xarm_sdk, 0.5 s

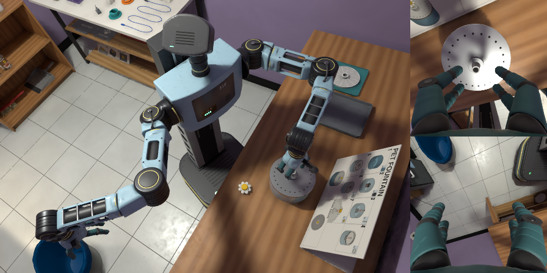R 216 -671 227, 0 0 -100, 0 100 0, 112, tips 19 -66 131, 19 66 131, -19 66 131, -19 -66 131. L 468 74 160, 0 -1 -100, 1 -100 1, 54, tips 19 35 131, 19 -35 131, -19 -35 131, -19 35 131. Base. Camera 712 -353 1201, -48 22 -85, 60 78 -14
right.set_servo_cartesian([215.6, -670.9, 226.5, 179.9, -0.1, -180.0])
right.set_gripper_position(850)
right.move_thumb(18.6, -65.9, 131.2)
right.move_index(18.6, 65.7, 131.2)
right.move_middle(-18.6, 65.7, 131.2)
right.move_ring(-18.6, -65.7, 131.2)
left.set_servo_cartesian([467.6, 74.3, 160.3, 179.5, -0.2, 0.8])
left.set_gripper_position(409)
left.move_thumb(18.6, 35.1, 130.8)
left.move_index(18.6, -34.9, 131.1)
left.move_middle(-18.6, -35.0, 130.8)
left.move_ring(-18.6, 34.7, 130.8)
base.move(0.0, 0.0, 0.0)

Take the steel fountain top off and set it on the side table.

right.set_servo_cartesian([215.5, -671.3, 226.3, 179.9, -0.1, -180.0])
left.set_servo_cartesian([472.4, 80.8, 155.0, 179.9, -0.3, 0.8])
left.set_gripper_position(413)
left.move_thumb(18.6, 35.5, 130.8)
left.move_index(18.6, -35.8, 131.1)
left.move_middle(-18.6, -35.7, 130.9)
left.move_ring(-18.6, 35.7, 130.9)
base.move(0.0, -0.1, 0.0)
